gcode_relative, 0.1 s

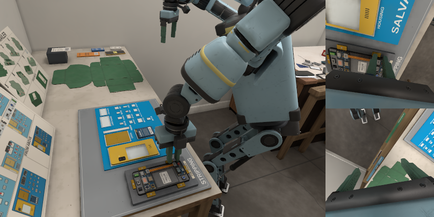R 425 77 271, 0 0 -100, 0 100 0, 110. L 177 574 43, -2 2 -100, -71 -71 1, 15. Base. Camera 50 990 518, 32 -77 -56, -91 -42 5

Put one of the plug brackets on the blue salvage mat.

T2 G91 G1 X0.3 Y0.0 Z-1.3
